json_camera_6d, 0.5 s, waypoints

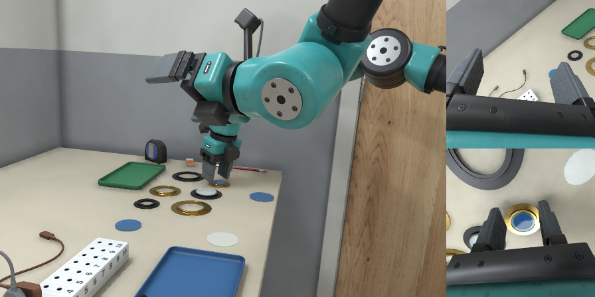R -19 67 1062, -18 92 35, 73 -11 67, 46. L -61 -83 582, -78 -6 62, 53 46 71, 94. Camera 333, 6 -97 -23
{"right": {"position": [-0.019, 0.067, 1.062], "rotation": [-0.656, -0.379, 0.653, 0.732, -0.108, 0.673], "gripper": 0.046}, "left": {"position": [-0.061, -0.083, 0.582], "rotation": [0.325, -0.887, 0.327, 0.534, 0.458, 0.711], "gripper": 0.094}}

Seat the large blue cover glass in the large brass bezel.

{"right": {"position": [0.023, 0.040, 1.014], "rotation": [-0.761, -0.391, 0.518, 0.605, -0.136, 0.785], "gripper": 0.074}, "left": {"position": [-0.061, -0.082, 0.582], "rotation": [0.326, -0.887, 0.327, 0.534, 0.458, 0.711], "gripper": 0.094}}
